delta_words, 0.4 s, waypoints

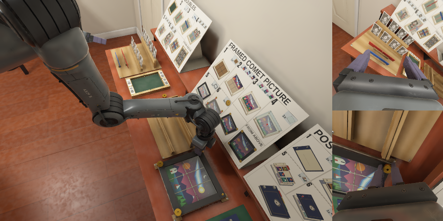R 141 771 402, 0 100 0, 63 0 78, 23. L -374 635 1012, 76 53 38, 60 -34 -72, 94. Base. Camera 807, 0 78 62, 100 1 0

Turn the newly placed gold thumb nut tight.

R down 1 cw 15 close 6 L right 0 B500500500
